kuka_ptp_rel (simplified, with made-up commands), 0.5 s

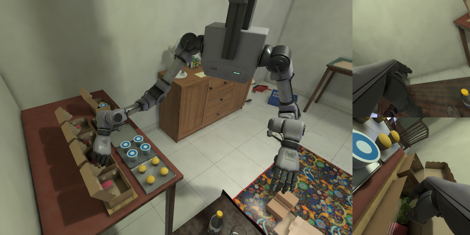R joints 27 21 70 42 -59 -73, 635 -419 862, 35 -28 -89, 62 79 -1, 7, tips 15 31 125, 22 62 126, 5 43 74, -11 40 66, -27 37 59. L joints -16 28 133 13 -67 20, 419 340 956, 18 0 -98, -98 0 -18, 96, tips 15 12 123, 26 -105 124, 5 -106 125, -16 -106 122, -40 -102 103. Torso joints 503. Base. Camera 1015 141 1583, -74 -32 -59, -43 90 5

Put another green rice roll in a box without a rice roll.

R: PTP_REL {A1 -0.88, A2 0.97, A3 5.49, A4 -0.75, A5 -3.39, A6 3.52}
R: GRIP(6.4)
L: PTP_REL {A1 -0.10, A2 0.12, A3 0.04, A4 0.01, A5 0.06, A6 0.10}
